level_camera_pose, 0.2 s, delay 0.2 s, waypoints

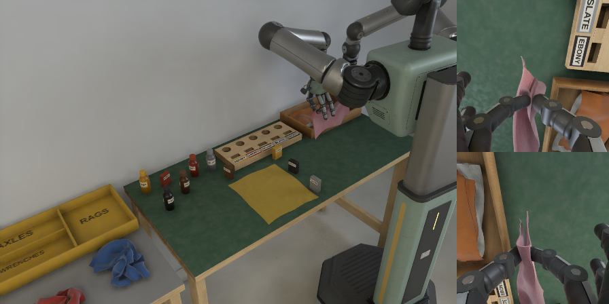R 500 885 1682, 3 100 -6, 57 -6 -82, 0, tips 0 -19 144, 23 77 145, 0 -1 144, -23 77 145. L 338 884 1584, 3 100 -5, -57 6 82, 0, tips 0 8 144, 23 -78 145, 0 -10 145, -23 -77 145. Base. Camera 1083, -3 57 82, 100 6 0
R625721670503600494557494418000t500500500i500500500m500500500r500500500 L585721646503600495443506582000t500500500i500500500m500500500r500500500 B500500500

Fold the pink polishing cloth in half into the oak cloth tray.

R632721696505599491557490418000t500506498i500501500m500493497 L589721673505600492443509581000t500494498m500508497r500499500 B500499499
